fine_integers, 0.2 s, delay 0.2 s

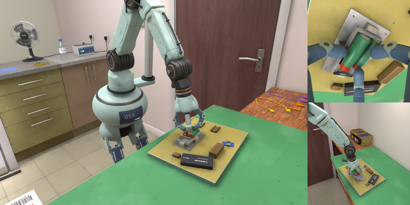R 494 52 46, 21 7 -97, 91 34 22, 39, tips 0 -28 134, 23 13 133, -23 14 133. Camera 1038 -436 487, -79 47 -40, 53 85 -5
49435,5212,4637,17035,24607,2707,3859,0,-2837,13374,2327,1348,13271,-2294,1350,13265

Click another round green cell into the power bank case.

48082,4737,5301,17055,24616,2834,4030,0,-2857,13268,2536,1467,13282,-2506,1469,13267
